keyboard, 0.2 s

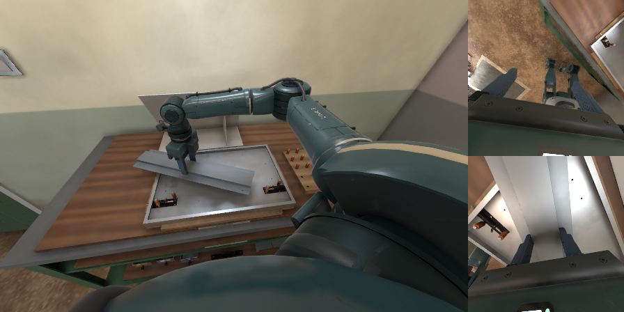R -161 396 392, -1 100 0, 28 0 96, 51. L -384 114 -4, 0 100 0, 78 0 63, 110. Base. Head -39 42. Camera 486, 0 67 74, 100 0 0

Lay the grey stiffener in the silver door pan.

R> d29 q9 x10
